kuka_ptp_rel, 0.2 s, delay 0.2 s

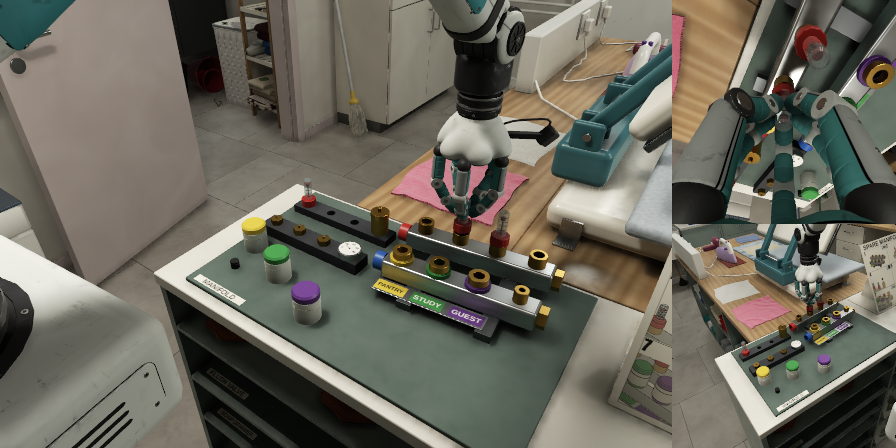R joints 12 53 77 0 50 -161, 688 -131 127, 0 0 -100, -86 51 0, 13, tips 0 -14 147, 14 -4 147, 8 12 147, -9 12 147, -14 -5 147. Torso joints 844. Base. Camera 40 -318 538, 69 46 -56, 53 -85 -3

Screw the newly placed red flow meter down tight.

PTP_REL {A1 -0.02, A2 0.09, A3 -0.03, A4 -0.01, A5 0.00, A6 6.48}
GRIP(10.1)
SET_thumb({thumb_x 0.0, thumb_y 13.4, thumb_z -9.5})
SET_index({index_x -17.0, index_y 5.4, index_z -15.5})
SET_middle({middle_x -10.4, middle_y -14.1, middle_z -15.5})
SET_ring({ring_x 11.2, ring_y -14.4, ring_z -15.3})
SET_little({little_x 16.9, little_y 6.4, little_z -14.8})
